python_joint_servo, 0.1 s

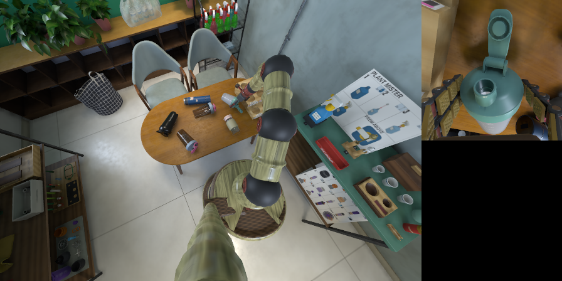R joints 15 55 22 74 49 26 76, 736 -99 63, 27 27 -93, -70 71 0, 92. Torso joints 213. Camera 37 182 1058, 35 -4 -93, -11 -99 0
arm.servo_j([0.270, 0.954, 0.387, 1.288, 0.857, 0.450, 1.321])
arm.gripper.move(0.092)
torso.move(0.213)

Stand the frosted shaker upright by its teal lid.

arm.servo_j([0.269, 0.908, 0.369, 1.327, 0.815, 0.470, 1.367])
arm.gripper.move(0.083)
